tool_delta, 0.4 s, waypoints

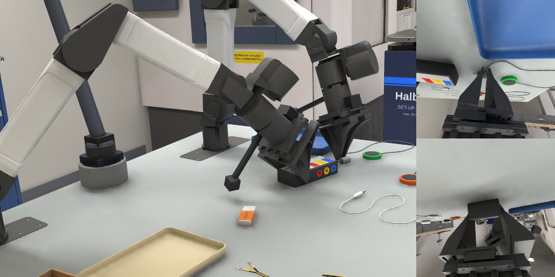R 146 376 1028, 60 69 41, -57 1 82, 52. L 258 378 1142, 20 93 -31, 85 0 53, 10. Camera 392, -2 27 96, 100 7 0

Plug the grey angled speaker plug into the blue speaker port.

R500500499500500501490 L498500501499500500490
